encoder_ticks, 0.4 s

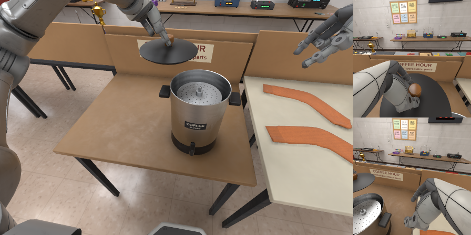R joints 55 74 -7 114 -92 89 -114, 519 -234 382, 6 50 -86, 99 -11 0, 27, tips 14 21 134, 16 81 135, 7 47 80, -11 43 71. L joints 77 58 -35 105 -114 88 -92, 638 117 358, 19 -49 -85, -94 -35 -1, 18, tips 14 -25 134, 17 -71 136, 7 -48 68, -11 -47 60. Torso joints 561. Camera 133 11 540, 67 10 -73, 15 -99 0
2677,2886,1973,3346,999,3066,747,27,14,21,134,16,81,135,7,47,80,-11,43,71,2924,2711,1651,3244,752,3051,1000,18,14,-25,134,17,-71,136,7,-48,68,-11,-47,60,561

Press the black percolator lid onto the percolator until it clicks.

2678,2886,1972,3344,999,3068,745,28,13,21,134,16,80,135,7,47,80,-11,43,70,2977,2648,1637,3325,775,3095,1081,3,16,-47,128,20,-49,128,7,-47,68,-11,-46,60,561
